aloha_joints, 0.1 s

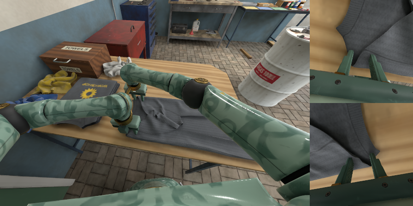R joints 84 -11 -86 45 96 -99 -78, 583 54 820, 13 -5 -99, 26 97 -2, 38. L joints 78 32 -90 119 102 -105 106, 379 91 818, -2 -3 -100, -25 -97 4, 37. Torso joints 273. Base. Head -5 52. Camera 168 -7 1300, 61 -5 -79, -9 -100 0
[1.356, 0.562, -1.574, 2.080, 1.777, -1.836, 1.845, 0.33, 1.459, -0.185, -1.496, 0.787, 1.669, -1.723, -1.357, 0.35, 0.273, 0.000, 0.000, 0.000, -0.089, 0.909]

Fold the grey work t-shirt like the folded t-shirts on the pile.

[1.336, 0.567, -1.570, 2.072, 1.756, -1.821, 1.825, 0.34, 1.449, -0.201, -1.500, 0.748, 1.656, -1.710, -1.380, 0.35, 0.273, 0.000, 0.000, 0.000, -0.090, 0.908]
